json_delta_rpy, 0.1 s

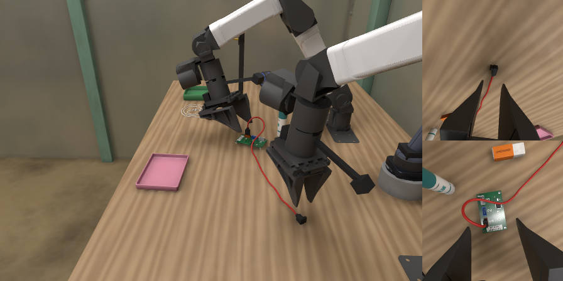R 350 -205 55, -32 21 -92, 40 91 7, 75. L 245 120 55, 8 -14 -99, 90 44 1, 30. Camera 379 618 455, 7 -87 -48, -100 -7 -2

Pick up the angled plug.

{"left": {"position": {"x": -0.4, "y": -0.2, "z": -0.9}, "rotation": {"roll": 0.1, "pitch": -0.1, "yaw": -0.1}, "grip": 0.41}}
